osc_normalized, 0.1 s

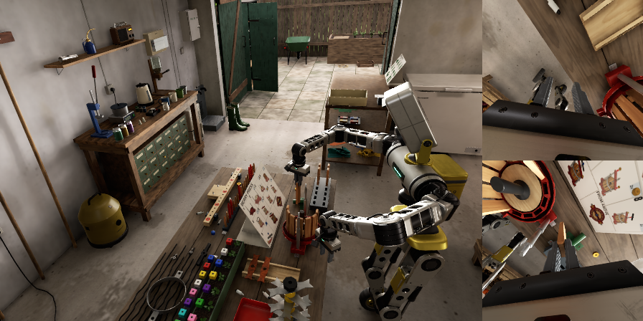R 491 -271 994, 0 0 -100, 79 -61 0, 11. L 422 169 915, -1 0 -100, 46 -89 0, 38. Base. Camera 676 1101 1966, 7 -86 -51, -100 -4 -7

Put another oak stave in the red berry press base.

[0.070, 0.131, 0.002, 0.007, -0.006, -0.049, 1.00, 0.000, 0.000, 0.000, 0.000, 0.000, 0.000, 0.30, 0.000, 0.000, 0.000]
